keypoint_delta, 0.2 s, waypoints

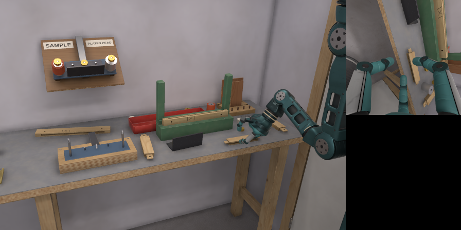R 328 638 1174, -38 76 53, 43 -36 83, 49, tips 0 -33 152, 28 16 152, -28 16 152. Base. Camera 745, 1 42 91, 100 -2 0

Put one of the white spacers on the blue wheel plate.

R495502504500503496503500504t500500500i500500500m500500500 B546501520
